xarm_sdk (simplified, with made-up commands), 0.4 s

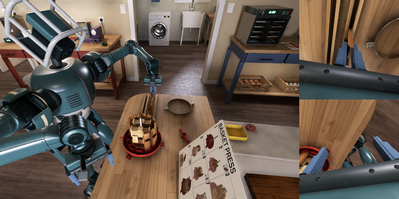R 385 -272 1003, 1 1 -100, -57 -82 -1, 106. L 358 348 916, 0 0 -100, 96 26 0, 12. Base. Camera 665 -440 1504, -31 73 -61, 93 38 -2
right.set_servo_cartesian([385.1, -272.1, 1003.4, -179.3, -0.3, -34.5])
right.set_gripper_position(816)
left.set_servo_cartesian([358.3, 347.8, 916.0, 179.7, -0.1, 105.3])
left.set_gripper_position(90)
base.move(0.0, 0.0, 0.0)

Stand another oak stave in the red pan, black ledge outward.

right.set_servo_cartesian([384.9, -272.0, 1003.3, -179.3, -0.3, -34.5])
left.set_servo_cartesian([358.2, 347.8, 922.1, 179.7, -0.1, 105.3])
left.set_gripper_position(0)
base.move(-0.2, 0.0, 0.0)
